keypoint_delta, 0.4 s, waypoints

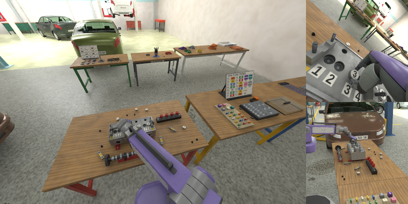R -246 774 520, -1 100 0, -23 0 97, 10, tips 15 25 122, 15 67 123, 7 32 71, -8 29 65, -17 31 56. Base. Camera 905, 0 66 75, 100 0 0

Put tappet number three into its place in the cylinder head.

R500459513507500498502500507t500495499i500504500m500500500r500500501l500500500 B500500500
